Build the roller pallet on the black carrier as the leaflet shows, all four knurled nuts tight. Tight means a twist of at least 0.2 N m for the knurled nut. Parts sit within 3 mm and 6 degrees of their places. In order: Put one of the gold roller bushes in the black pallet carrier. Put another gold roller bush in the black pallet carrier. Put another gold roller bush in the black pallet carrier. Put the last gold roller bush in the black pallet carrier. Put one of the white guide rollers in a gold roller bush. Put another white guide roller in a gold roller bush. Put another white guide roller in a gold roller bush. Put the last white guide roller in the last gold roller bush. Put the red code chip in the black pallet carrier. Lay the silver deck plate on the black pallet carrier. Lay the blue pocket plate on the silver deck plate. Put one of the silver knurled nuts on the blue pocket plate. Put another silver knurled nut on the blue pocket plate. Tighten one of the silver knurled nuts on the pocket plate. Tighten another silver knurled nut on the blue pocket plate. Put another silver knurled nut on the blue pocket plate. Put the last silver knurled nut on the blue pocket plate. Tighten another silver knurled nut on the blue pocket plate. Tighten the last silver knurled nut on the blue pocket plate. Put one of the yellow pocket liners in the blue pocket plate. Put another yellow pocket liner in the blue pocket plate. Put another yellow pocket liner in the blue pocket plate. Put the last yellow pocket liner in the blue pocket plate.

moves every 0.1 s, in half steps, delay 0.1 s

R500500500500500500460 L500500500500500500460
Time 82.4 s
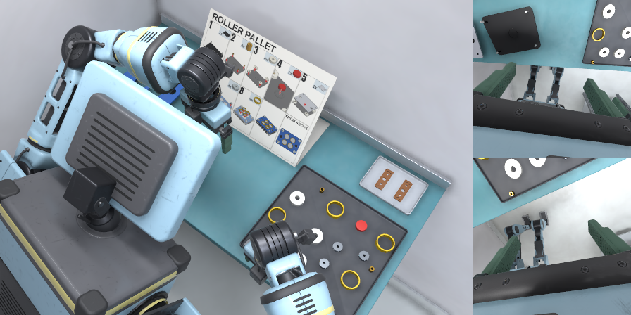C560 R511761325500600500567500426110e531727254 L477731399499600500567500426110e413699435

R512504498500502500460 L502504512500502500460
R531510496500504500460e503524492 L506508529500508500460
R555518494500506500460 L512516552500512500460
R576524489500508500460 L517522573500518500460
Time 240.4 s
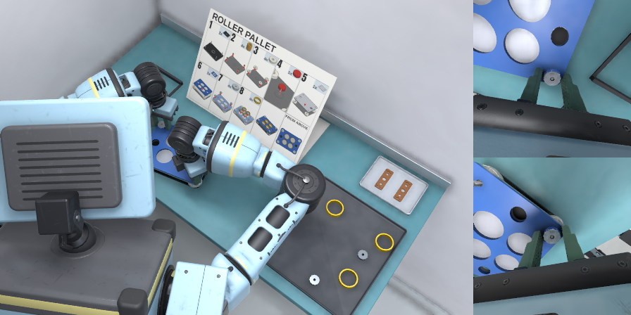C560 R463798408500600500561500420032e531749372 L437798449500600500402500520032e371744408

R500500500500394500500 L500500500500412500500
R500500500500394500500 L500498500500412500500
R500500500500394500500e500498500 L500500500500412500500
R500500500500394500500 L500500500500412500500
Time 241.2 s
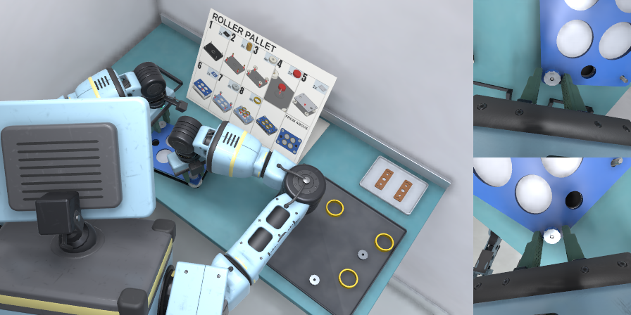C560 R463798408500600500579500561032e531749372 L437798449500600500456500410032e371743408

R500500500500394500500 L500500500498414500500
R502500500500396500500 L500500500500412500500
R500500500500418500500 L500500500500432500500e502496500
R500500500500460500500 L500500500500466500500
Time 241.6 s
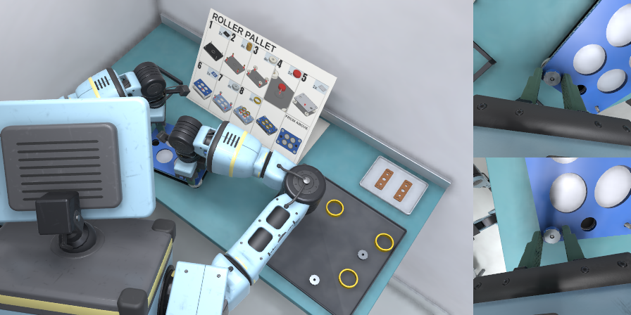C560 R463799408500600499525501597032e531749372 L437798449500600500510500400032e372743408

hold
hold
L500500500
R500500500500500500468 L500500500500500500468
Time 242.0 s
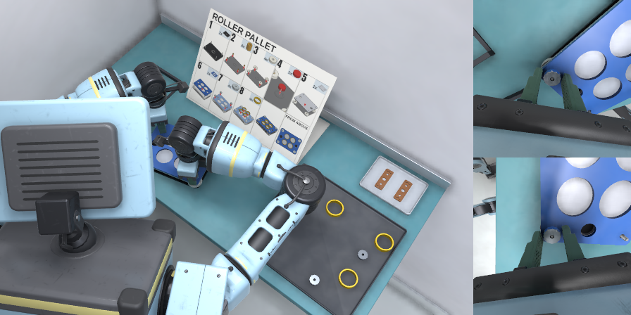C560 R463798408500600499515501599032e531749372 L437798449500600500518500402032e372742408

hold
hold
hold
R500500500500522500500e500492500 L500500500500520500500
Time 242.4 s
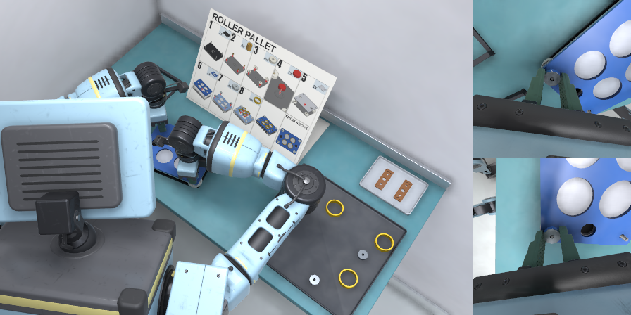C560 R463799408500600499515501599024e531749372 L437798449500600500518500402024e372742408

R500500500500560500500 L500500500500556500500
R500500500500588500500 L500500500500580500500
R500500500500598498500 L500500500500588500500
R500500500500598498500 L500500500500588500500e500496500
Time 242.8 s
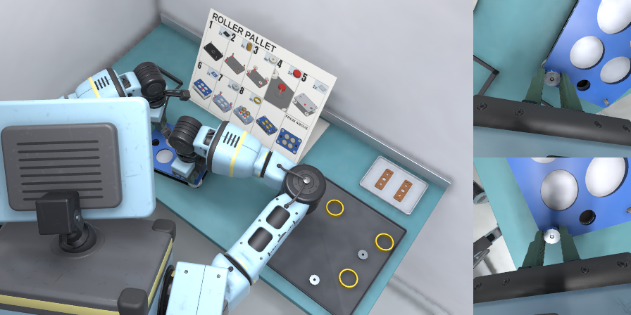C560 R463799408500600500566500575024e531749372 L437798449500600500468500405024e371743408

R500500502500598500500 L500500500500588500500
R500500502500600500500e500494500 L500500500500588500500
R500500502500600500500 L500500500500588502500
R500500502500598500500 L500500500502588502500
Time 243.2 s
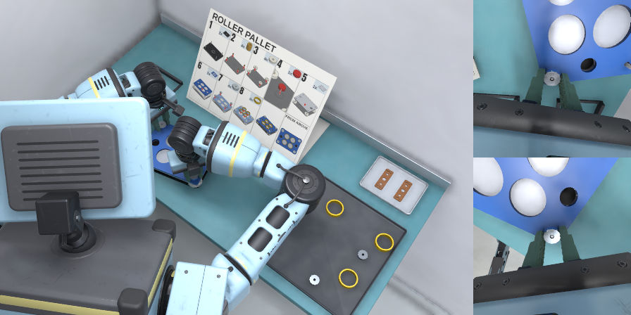C560 R463799408500600500598500521024e531749372 L437798449500600500422500438024e371743408

R500500502500598500500 L500500500500588500500
R500500502500598500500e500496500 L500500500500590500500e500498502
R502500502500598500500 L500500500500590500500
R502500500500600500500 L500500500500588500500
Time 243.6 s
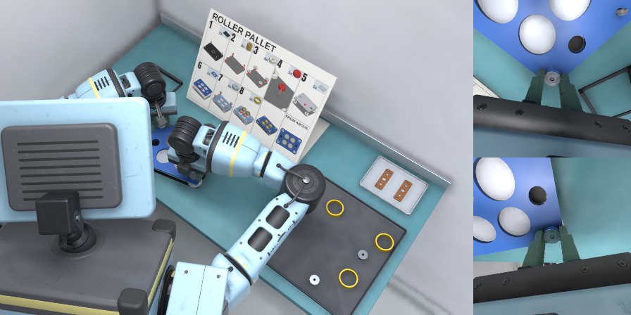C560 R463799408500600500582500443024e531748372 L437798449500600500400500507024e371743408

R502500500500600500500 L500500500500588500500
R502500500500578500500 L500500500500570500500
R500500500500540500500 L500500500500536500500
hold
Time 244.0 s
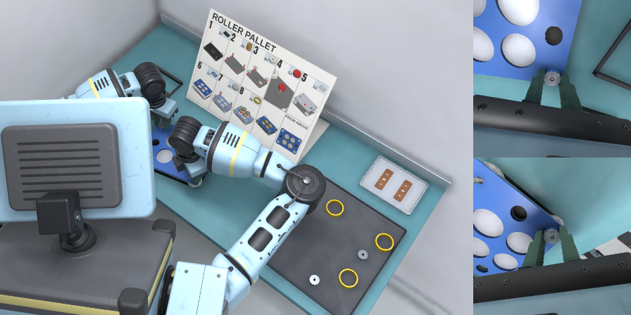C560 R463799408500600500542500409025e531749372 L437798449501600500414501551024e371744408

hold
R502500500500502500511 L498500500500502502511
hold
hold
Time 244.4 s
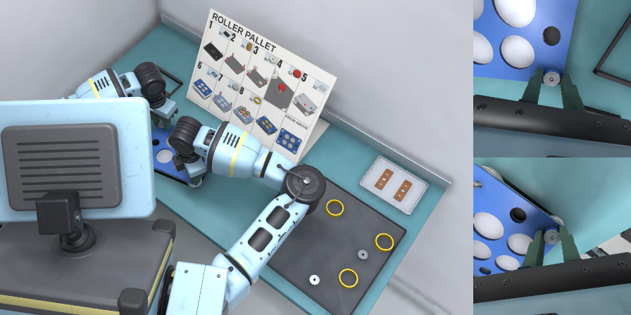C560 R463799408500600500542500409033e531749372 L437798449500600500414500552035e371744408

hold
R500496500e500490500 L500496500
R500478498 L500478500e500480498
R507458495500498500500 L496456499
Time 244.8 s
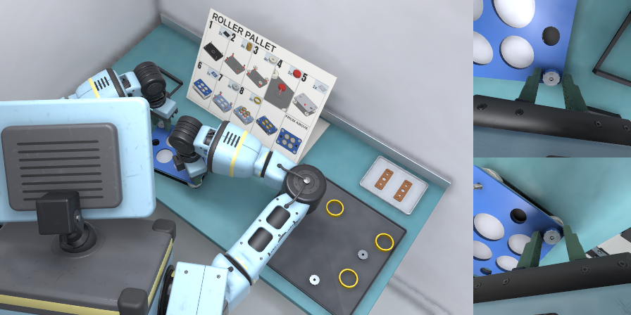C560 R463797408500600500541500409036e531747372 L437796449500600500415500552035e372743408

R532450478500488500500 L490440502502488498500
R558456460500476498500 L481440503500476498500
R578472449500468500500 L473442506500468500500
R587492442498464500500 L466448509500464500500
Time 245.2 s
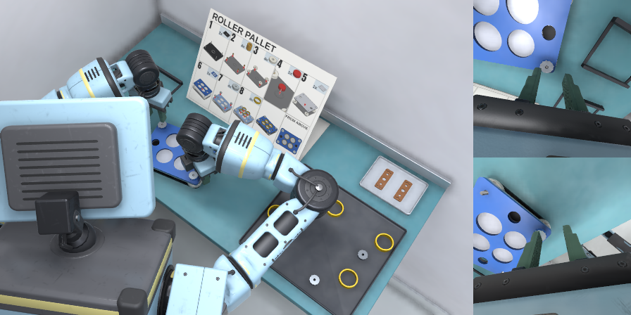C560 R474788400500600500555500416036e540744363 L433783450500600501408500539035e368736408

R590500440498462500500 L460454510500462500500
R590500440500462500500 L454458511498462500500
R590500440500464500500 L452460511498462500500e466474499
R590502440500464500500 L450462511500462500500
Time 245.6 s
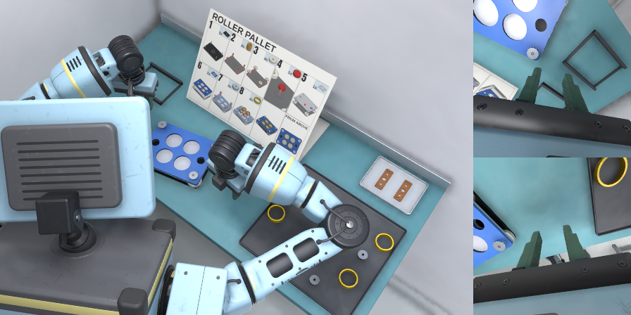C560 R494788387500600500575501434036e554746341 L424774453500600500401500511035e361731409

R590502440498462498500 L450462511500462502500
R590500440498462498500 L452462511500462500500
R590500440500464500500 L452462511500462500500
R590500440500464500500 L450462511500462500500
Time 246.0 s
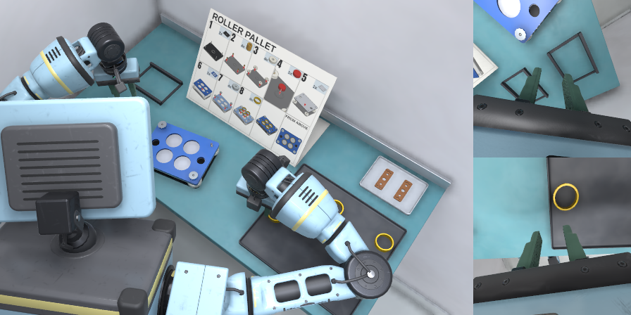C560 R513788374500600500591500458036e560746314 L413766455500600500402500483035e354727408

R586500436500462500500 L452460511500462500500
R579500431500462500500e490498379 L452462511498462500500
R568502421500462498500e479508380 L452462513498462500500
R558502411500462498500e467510380 L452460511500462500500
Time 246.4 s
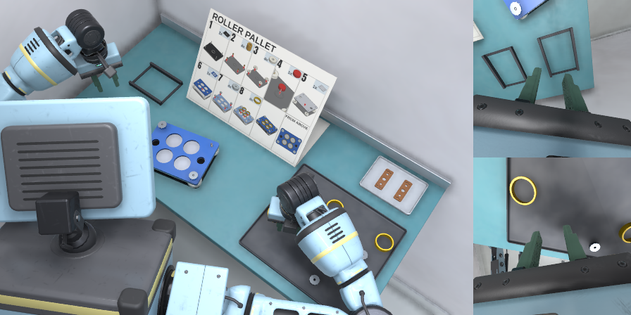C560 R528788361500600500598500481036e558746294 L404758457500600500409500459035e349724407

R553502405500462500500 L450462511500462502500
R548504406500464500500 L450462511500464502500
R542524419500464500500 L458468510500472500500
R533546438500466498500 L466474509500482500500
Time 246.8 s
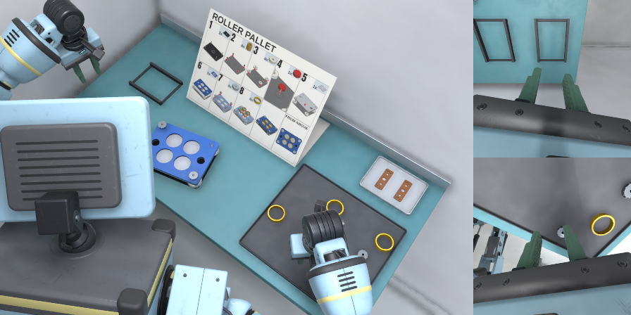C560 R539789340500600501600500508036e549748268 L393750460500600500423500436035e345720406

R519552466500478498500e468510455 L481484505500490500500
R508544489498490500500e488508486 Le499490496
R502526498
R500508500500500500500 L500498502
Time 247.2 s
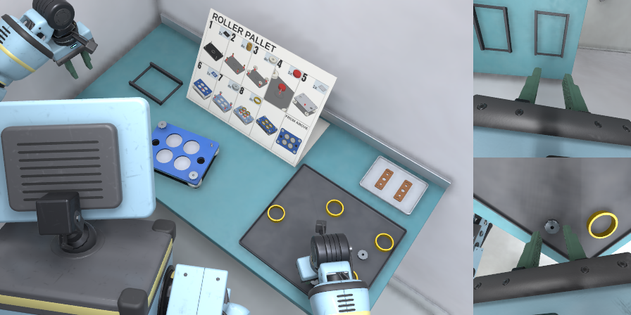C560 R543799333500600500598500522036e542749257 L390747461500600500428500431035e343718405

hold
hold
R500514502
R500528502500498500500
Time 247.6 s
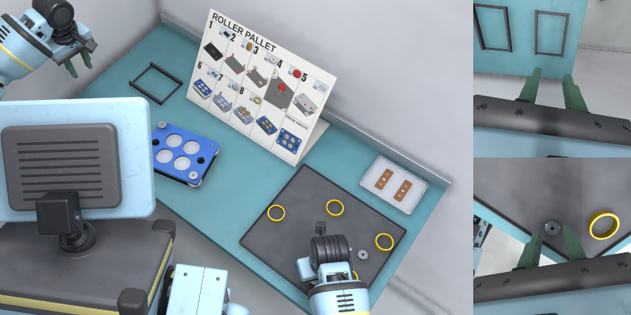C560 R543800333500600500598500522036e542749257 L390747461500600500428500431035e344718405

R500530502
R500522500500498500500
R500512500
hold
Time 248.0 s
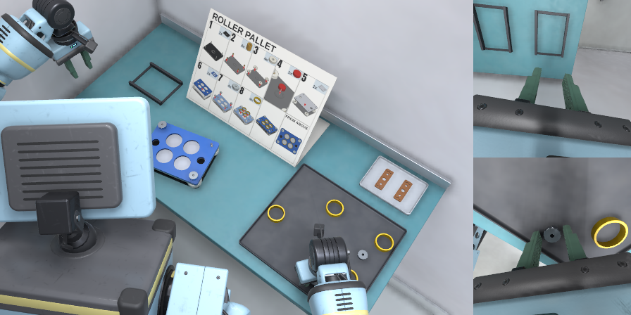C560 R543805334500600500597500523036e542749257 L390747461500600500428500431035e344718405

hold
hold
R500500500500500500464
hold
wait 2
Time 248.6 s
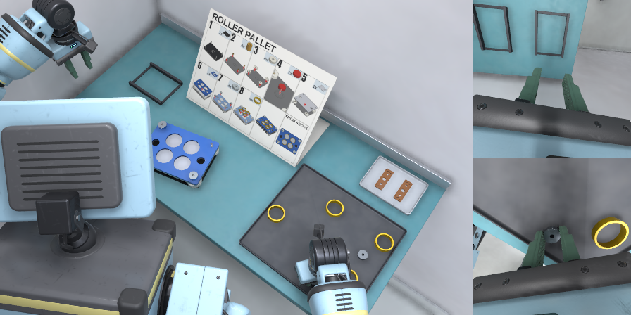C560 R543805334500600500597500523025e542749257 L390747461500600500428500431035e344718405

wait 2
R500488500 L500500500500492500500
R500468500e500506500 L500500500500478500500
R497444504500494498500e505508507 L500500500500466500500
R494424511500482498500e514502516 L500500500500464500500
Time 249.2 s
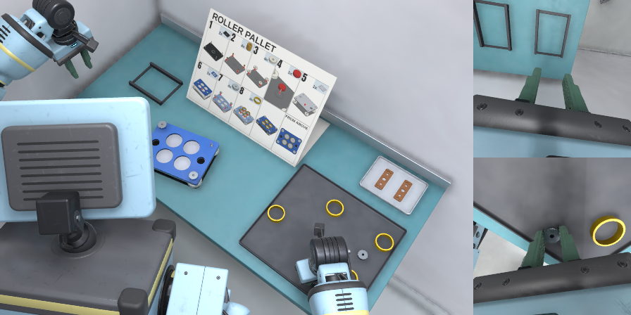C560 R543800334500600500597500524024e542750257 L390747461500600500436500424035e344718405

R481426532500474500500e531494547 L500500500500464500500
R463448557498468500500 L500502500500462500500
R454472578498466500500 L502498500500462500500
R449490585500466500500 L500500500500464500500
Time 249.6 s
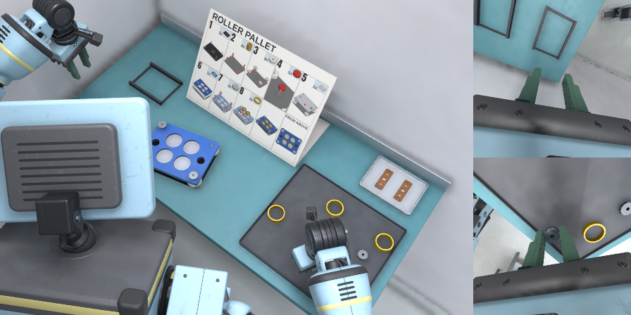C560 R539788341501600500592499540024e548748266 L390747461500600500456500410035e344718405

R444496589500466500500 L500502500500464500500
R443498587500466500500 L500500500500462500500
R439500582500466500500 L500500502500462498500
R432500575502466500500 L500500500500464498500
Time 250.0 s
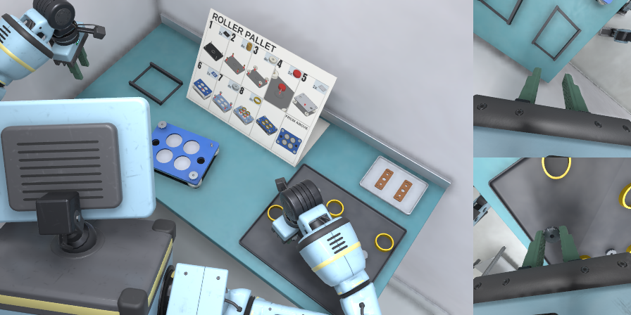C560 R526786362501600499577500564024e559746298 L390747461500600500486500401035e344718405

R423500568502466500500 L498500500500464500500e498492498
R415500558500466500500 L500500500500464500500
R411500554500466500500e487492617 L500500500500464500500
R411498552500466500500 L500502500498464500500
